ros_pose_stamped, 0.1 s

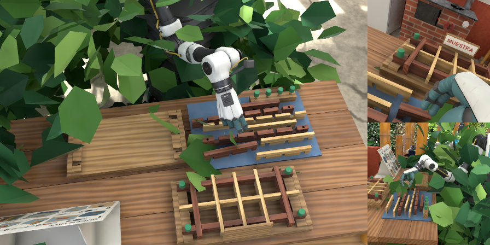R 606 -282 115, 28 19 -94, 80 -59 12, 24, tips 15 27 124, 24 66 125, 6 66 125, -10 41 66, -21 39 59. Base. Camera 1004 -853 1172, -42 34 -84, 67 74 -4
pose: {position: {x: 0.6058, y: -0.2822, z: 0.1153}, orientation: {x: -0.874, y: -0.455, z: -0.170, w: 0.022}}
gripper: {position: 0.0243}
thumb: {thumb_x: 0.0151, thumb_y: 0.0271, thumb_z: 0.1244}
index: {index_x: 0.0236, index_y: 0.0665, index_z: 0.1252}
middle: {middle_x: 0.0059, middle_y: 0.0664, middle_z: 0.1254}
ring: {ring_x: -0.0099, ring_y: 0.0406, ring_z: 0.0660}
little: {little_x: -0.0213, little_y: 0.0392, little_z: 0.0592}
base: {forward: 0.0000, left: 0.0000, turn_left: 0.000}

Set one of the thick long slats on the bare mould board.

pose: {position: {x: 0.6111, y: -0.2798, z: 0.1008}, orientation: {x: -0.880, y: -0.462, z: -0.105, w: -0.033}}
gripper: {position: 0.0242}
thumb: {thumb_x: 0.0152, thumb_y: 0.0270, thumb_z: 0.1244}
index: {index_x: 0.0236, index_y: 0.0659, index_z: 0.1257}
middle: {middle_x: 0.0059, middle_y: 0.0666, middle_z: 0.1255}
ring: {ring_x: -0.0100, ring_y: 0.0403, ring_z: 0.0656}
little: {little_x: -0.0209, little_y: 0.0392, little_z: 0.0595}
base: {forward: -0.0001, left: -0.0002, turn_left: 0.000}
